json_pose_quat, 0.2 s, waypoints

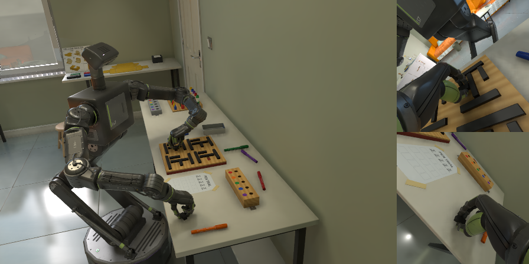R 574 -339 18, 1 2 -100, 61 79 2, 15, tips 15 31 124, 23 61 126, 7 61 125, -10 40 66, -21 39 59. L 325 151 37, -15 -11 -98, 81 56 -19, 10, tips 14 -36 124, 23 -60 126, 6 -61 125, -10 -43 56, -22 -42 51. Base. Camera 1034 -1235 832, -35 84 -42, 93 35 -7
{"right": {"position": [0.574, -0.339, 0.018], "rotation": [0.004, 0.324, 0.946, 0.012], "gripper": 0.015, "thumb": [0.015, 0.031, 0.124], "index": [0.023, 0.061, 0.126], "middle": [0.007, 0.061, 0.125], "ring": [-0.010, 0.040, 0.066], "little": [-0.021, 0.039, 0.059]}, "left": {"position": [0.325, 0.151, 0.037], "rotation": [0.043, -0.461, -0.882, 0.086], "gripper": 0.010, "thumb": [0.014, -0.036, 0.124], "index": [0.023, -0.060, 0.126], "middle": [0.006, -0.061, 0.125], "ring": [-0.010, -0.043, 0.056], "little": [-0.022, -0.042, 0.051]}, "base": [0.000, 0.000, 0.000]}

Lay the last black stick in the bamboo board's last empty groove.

{"right": {"rotation": [0.005, 0.331, 0.943, 0.012], "gripper": 0.000, "thumb": [0.015, 0.032, 0.124], "index": [0.023, 0.055, 0.126], "middle": [0.007, 0.056, 0.125], "ring": [-0.010, 0.041, 0.066]}, "left": {"position": [0.325, 0.151, 0.034], "rotation": [0.021, -0.463, -0.885, 0.043], "gripper": 0.000, "thumb": [0.016, -0.050, 0.119], "index": [0.021, -0.050, 0.122], "middle": [0.005, -0.053, 0.122], "ring": [-0.010, -0.042, 0.057]}}
